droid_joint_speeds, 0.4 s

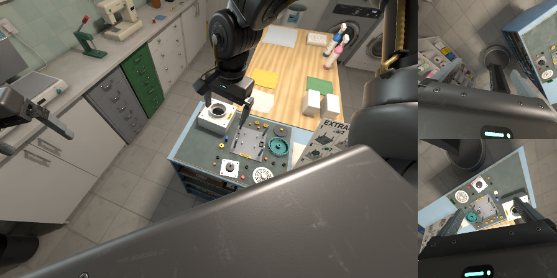R joints 125 28 -103 134 -71 25 -107, 386 -172 409, 0 0 -100, 83 55 0, 110. L joints -47 137 72 128 -81 32 172, 411 280 453, 0 0 -100, 0 -100 0, 110. Torso joints 942. Base. Head -20 58. Camera 115 -23 743, 50 -18 -85, -34 -94 0

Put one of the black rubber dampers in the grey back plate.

[0.04, 0.36, -0.40, 0.08, 0.08, -0.21, 1.18, 0.00, 0.00, 0.00, 0.00, -0.01, 0.00, 0.00, 0.00, 0.00, -0.001, 0.000, 0.000, 0.000, 0.00, 0.00]
